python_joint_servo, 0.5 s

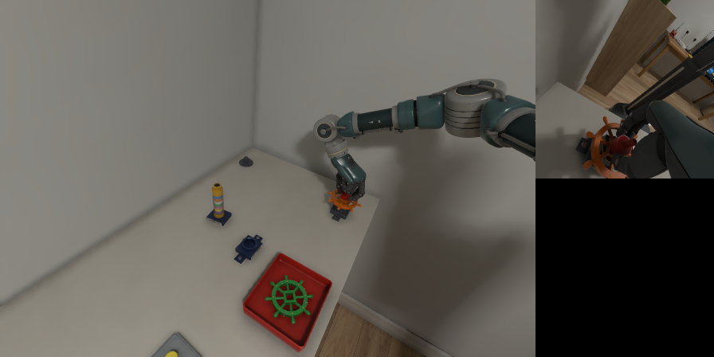R joints 34 90 -61 68 -73 101 11, 243 -598 84, -1 0 -100, -81 59 0, 22, tips 15 28 124, 24 64 125, 6 66 125, -10 42 56, -22 41 51. Torso joints 704. Base. Camera 493 11 567, 1 -80 -60, -100 -6 7
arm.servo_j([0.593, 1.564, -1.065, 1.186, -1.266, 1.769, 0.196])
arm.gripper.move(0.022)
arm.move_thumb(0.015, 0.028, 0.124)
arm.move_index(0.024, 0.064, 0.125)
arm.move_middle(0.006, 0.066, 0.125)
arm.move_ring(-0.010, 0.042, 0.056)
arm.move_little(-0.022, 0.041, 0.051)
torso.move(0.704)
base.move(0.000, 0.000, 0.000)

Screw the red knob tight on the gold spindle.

arm.servo_j([0.506, 1.739, -1.313, 1.144, -0.428, 1.324, 0.832])
arm.gripper.move(0.007)
arm.move_thumb(0.016, 0.041, 0.121)
arm.move_index(0.022, 0.057, 0.124)
arm.move_middle(0.006, 0.060, 0.123)
arm.move_ring(-0.011, 0.043, 0.055)
arm.move_little(-0.022, 0.042, 0.051)
torso.move(0.703)
base.move(0.000, 0.000, 0.001)
